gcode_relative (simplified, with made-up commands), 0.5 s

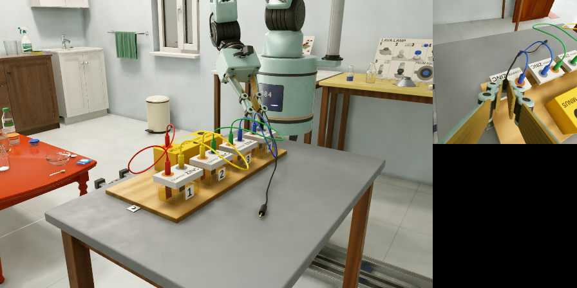R 638 225 107, 36 61 -70, 86 -50 0, 11. Camera 1572 746 388, -77 -55 -32, -59 81 0

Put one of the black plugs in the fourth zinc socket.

G91 G1 X0.4 Y0.0 Z0.9 A0.6 B-0.5 C0.2 S0.0
